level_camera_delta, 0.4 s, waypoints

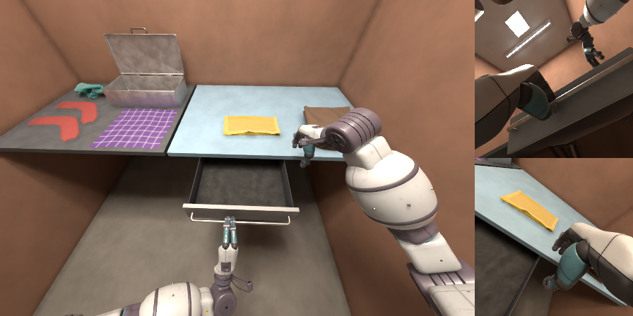R 244 454 421, 0 100 6, -1 -6 100, 75, tips 21 10 153, 30 106 155, 6 106 154. L -21 642 223, 4 3 100, -1 100 -3, 2, tips 21 -49 152, 25 -72 153, 6 -72 154. Base. Head 3 49. Camera 1406, 0 75 66, 100 0 0

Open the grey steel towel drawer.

R500499499499500500500t500500500i500500500m500500500 L498501483499501500498t506466483i504522490m501512494 B499500500
